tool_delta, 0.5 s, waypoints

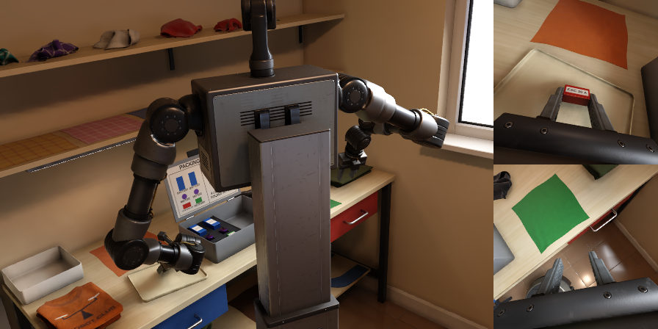R 348 762 1750, -14 90 40, 95 0 32, 46. L -356 938 1439, -51 70 50, 70 0 71, 43. Base. Camera 1746, -3 36 93, 100 7 0

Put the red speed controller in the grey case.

R500500500500500501500 L497500501501513500513 B500500500
